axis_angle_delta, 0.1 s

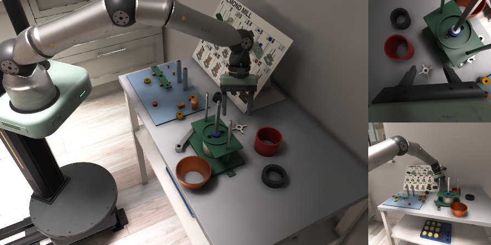R 703 180 91, 14 -40 -91, -94 -34 0, 70. Camera 821 -591 806, -26 66 -71, 93 36 -1

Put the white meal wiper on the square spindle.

position: 1.1 1.0 -2.2; rotation: -0.08 -0.07 0.99 14.6
